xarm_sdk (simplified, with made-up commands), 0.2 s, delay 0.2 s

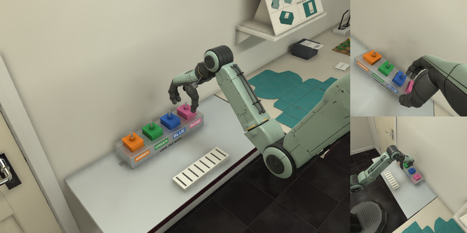R 639 -61 214, 4 -2 -100, 100 -1 4, 65, tips 19 14 148, 31 98 150, 8 98 150, -13 48 80. Base. Camera 34 570 843, 57 -54 -62, -71 -70 -4
arm.set_servo_cartesian([639.4, -61.5, 213.9, 177.5, 1.4, 89.1])
arm.set_gripper_position(476)
arm.move_thumb(18.9, 14.5, 148.3)
arm.move_index(30.9, 98.1, 149.7)
arm.move_middle(7.9, 98.2, 149.9)
arm.move_ring(-13.4, 48.5, 79.7)
base.move(0.0, 0.0, 0.0)

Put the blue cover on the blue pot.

arm.set_servo_cartesian([631.5, -61.1, 215.4, 178.2, 1.2, 89.1])
arm.set_gripper_position(479)
arm.move_thumb(19.0, 14.2, 148.3)
arm.move_index(30.9, 98.4, 149.7)
arm.move_middle(7.9, 98.0, 149.9)
arm.move_ring(-13.5, 49.0, 79.1)
